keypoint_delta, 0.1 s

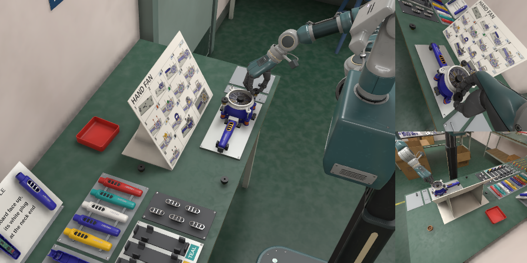R 276 1106 1300, 4 100 0, -97 4 -23, 18, tips 15 30 124, 24 63 126, 6 62 125, -10 43 56, -22 42 51. Base. Camera 1963, 4 72 69, 100 -5 0

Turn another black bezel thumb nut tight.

R500501499488500493515499510t502514496i498490497m500495498r500500500l501499501 B500500500
